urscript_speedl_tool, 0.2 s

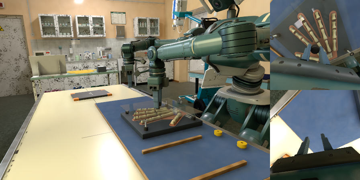R -36 185 1031, 0 100 0, 2 0 -100, 40. L 87 218 726, 1 100 0, 41 0 91, 27. Base. Camera 1034, -1 21 98, 100 4 0

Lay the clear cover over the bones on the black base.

speedl(in_tool([0.000, 0.000, 0.000, 0.00, 0.00, 0.00]), a=5) # right
rq_move(162) # right
speedl(in_tool([0.001, -0.004, 0.019, 0.00, 0.00, 0.00]), a=5) # left
rq_move(213) # left
set_base([0.000, 0.000, 0.00])
